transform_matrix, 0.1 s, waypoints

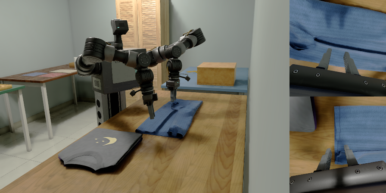R 558 -119 102, 18 6 -98, -71 69 -9, 35. L 431 148 113, 0 -5 -100, 49 -87 4, 35. Base. Camera 1504 -849 527, -78 57 -26, 59 80 -4
right matrix: -0.676 -0.714 0.183 0.558 -0.717 0.695 0.063 -0.119 -0.172 -0.089 -0.981 0.102; gripper: 0.035
left matrix: 0.871 0.491 0.004 0.431 0.491 -0.870 -0.047 0.148 -0.019 0.043 -0.999 0.113; gripper: 0.035
base: 0.000 0.000 0.000

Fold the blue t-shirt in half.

right matrix: -0.584 -0.793 0.173 0.544 -0.803 0.596 0.024 -0.129 -0.122 -0.125 -0.985 0.101
left matrix: 0.784 0.621 0.020 0.456 0.620 -0.781 -0.072 0.133 -0.029 0.069 -0.997 0.114
base: 0.000 0.000 -0.001
